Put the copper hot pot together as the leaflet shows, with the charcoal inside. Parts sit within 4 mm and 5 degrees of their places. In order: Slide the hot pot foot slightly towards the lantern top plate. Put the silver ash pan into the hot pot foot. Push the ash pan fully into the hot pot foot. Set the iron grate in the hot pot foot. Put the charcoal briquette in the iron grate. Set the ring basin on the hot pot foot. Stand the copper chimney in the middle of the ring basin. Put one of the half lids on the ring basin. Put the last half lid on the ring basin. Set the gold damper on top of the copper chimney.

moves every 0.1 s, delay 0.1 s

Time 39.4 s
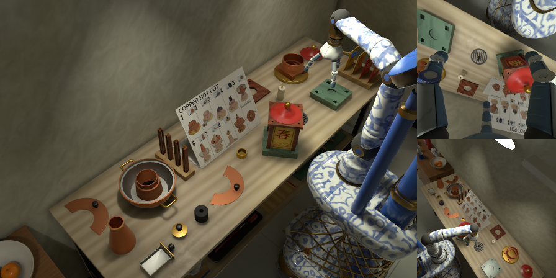C546 R624745581500600500423500436142t500418647i571541647m429541647e655690506

hold
R500498500
R500492500e500492500
R500484500e500483500
R500478500e500478500
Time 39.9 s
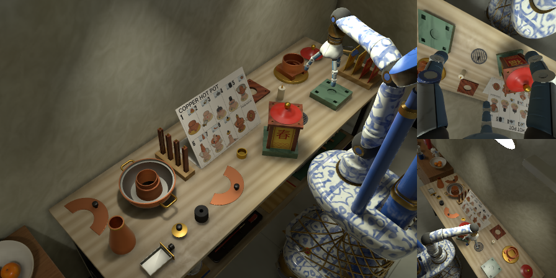C546 R624743581500600500423500436142t500418647i571541647m429541647e655689506

R500473500e500478501
R500473500e500478501
R500478500e500478500
R500479500e499478500
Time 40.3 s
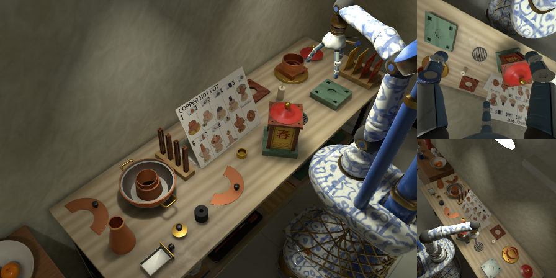C546 R624732581500600500423500436142t500418647i571541647m429541647e655680506

R500478500e499478500
R500478500e500478500
R500479500e500478500
R500481500e500478500
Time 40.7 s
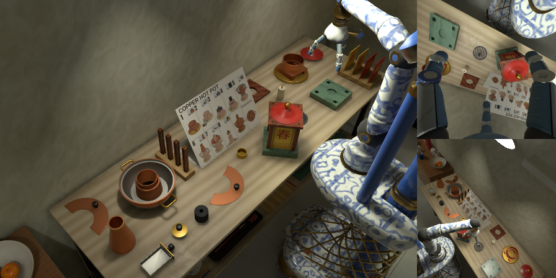C546 R624723581500600500423500436142t500418647i571541647m429541647e655671506

R500486500e501479500
R500493500
hold
hold
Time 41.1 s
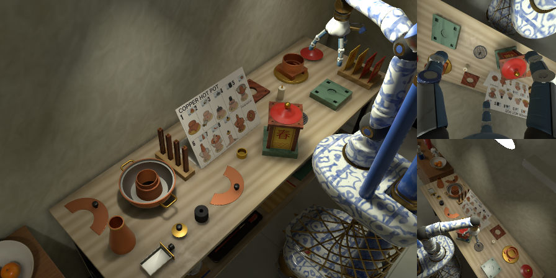C546 R624718581500600500423500436142t500418647i571541647m429541647e656663506

hold
hold
B502498501
B509492505
B520483510
